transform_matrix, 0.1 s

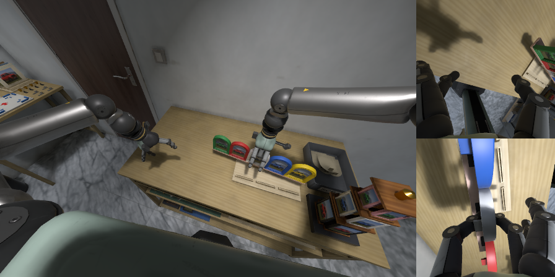R 545 -154 174, -1 -2 -100, -97 25 0, 0, tips 0 -10 144, 23 78 144, 0 7 146, -23 78 145. L 466 303 190, 21 -30 -93, 31 -88 35, 99, tips 0 60 145, 23 -100 131, 0 -57 147, -23 -102 129. Base. Head 11 50. Camera 132 16 741, 63 12 -77, 19 -98 0
right matrix: -0.250 -0.968 -0.007 0.545 -0.968 0.250 -0.022 -0.154 0.023 0.001 -1.000 0.174; gripper: 0.000; thumb: 0.000 -0.010 0.144; index: 0.023 0.078 0.144; middle: 0.000 0.007 0.146; ring: -0.023 0.078 0.145
left matrix: 0.928 0.306 0.212 0.466 0.359 -0.884 -0.299 0.303 0.095 0.354 -0.930 0.190; gripper: 0.099; thumb: 0.000 0.060 0.145; index: 0.023 -0.100 0.131; middle: 0.000 -0.057 0.147; ring: -0.023 -0.102 0.129
base: 0.000 0.000 0.000
head: 0.196 0.872

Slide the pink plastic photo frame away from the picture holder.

right matrix: -0.284 -0.958 0.024 0.597 -0.959 0.284 -0.029 -0.160 0.021 -0.031 -0.999 0.176; thumb: 0.000 0.018 0.125; index: 0.023 0.079 0.145; middle: 0.000 -0.037 0.111
left matrix: 0.928 0.305 0.212 0.466 0.359 -0.884 -0.300 0.303 0.096 0.354 -0.930 0.191; gripper: 0.100; thumb: 0.000 0.059 0.145; index: 0.023 -0.104 0.128
